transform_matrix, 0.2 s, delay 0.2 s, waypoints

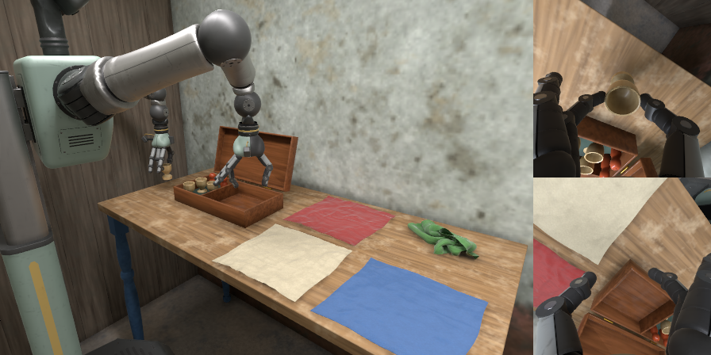R 447 -310 183, 0 0 -100, -82 57 1, 69, tips 0 -44 145, 23 100 131, 0 43 147, -23 100 131. L 429 303 106, 0 0 -100, 81 58 0, 41, tips 0 31 145, 23 -82 144, 0 -28 146, -23 -89 140. Base. Camera -109 -1090 520, 59 74 -32, 78 -63 -2
right matrix: -0.574 -0.819 -0.005 0.447 -0.819 0.574 0.003 -0.310 0.000 0.006 -1.000 0.183; gripper: 0.069; thumb: 0.000 -0.044 0.145; index: 0.023 0.100 0.131; middle: 0.000 0.043 0.147; ring: -0.023 0.100 0.131
left matrix: -0.580 0.814 -0.001 0.429 0.814 0.580 0.003 0.303 0.003 0.001 -1.000 0.106; gripper: 0.041; thumb: 0.000 0.031 0.145; index: 0.023 -0.082 0.144; middle: 0.000 -0.028 0.146; ring: -0.023 -0.089 0.140
base: 0.000 0.000 0.000

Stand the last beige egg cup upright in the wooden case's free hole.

right matrix: -0.577 -0.816 -0.006 0.447 -0.816 0.577 0.002 -0.310 0.001 0.006 -1.000 0.183; index: 0.023 0.103 0.128; middle: 0.000 0.042 0.147; ring: -0.023 0.103 0.128
left matrix: -0.581 0.814 -0.006 0.430 0.814 0.581 0.004 0.281 0.006 -0.003 -1.000 0.152; gripper: 0.026; thumb: 0.000 0.019 0.142; index: 0.023 -0.078 0.145; middle: 0.000 -0.011 0.142; ring: -0.023 -0.082 0.143
base: 0.001 0.000 0.000
